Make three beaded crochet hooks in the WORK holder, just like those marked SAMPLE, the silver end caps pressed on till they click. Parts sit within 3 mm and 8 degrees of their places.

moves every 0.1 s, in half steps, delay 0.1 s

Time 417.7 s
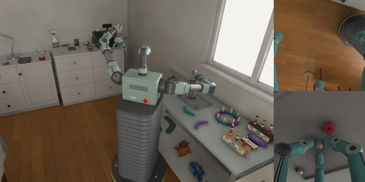C529 R636757685500600500454499411024t500480647i517510647m483510647e649696615 L452664749500600500594500467142t500582647i571459647m429459647e424629689

hold
R499498498
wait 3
Rt500505500i495497500m504498500
hold
Rt500505500i495497500m505498500
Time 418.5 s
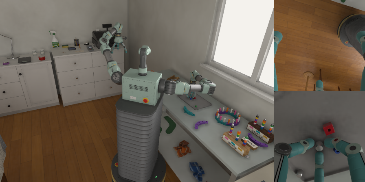C529 R636758684500600500454500411022t500481647i516509647m483509647e649697615 L452664749500600500594500467142t500582647i571459647m429459647e424629689

Rt500505500i495497500m505497500
Rt500505500i495497500m505497500
Rt500502499i496498498m503498498
Rt500505497i492496495m507496496
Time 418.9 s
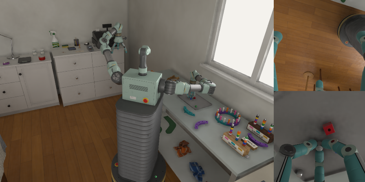C529 R636758685500600500454500411012t500486647i512507648m487508648e649697615 L452664749500600500594500467142t500582647i571459647m429459647e424629689

Ri492495494m507496495
R499488498
R499470498i493496496
R504444491
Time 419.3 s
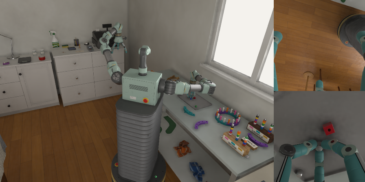C529 R636758685500600500454500411011t500486647i511506646m487507646e649697615 L452664749500600500594500467142t500582647i571459647m429459647e424629689

R512420478
R525410457500502500500
R542416431500506500500
R555432411500510500500
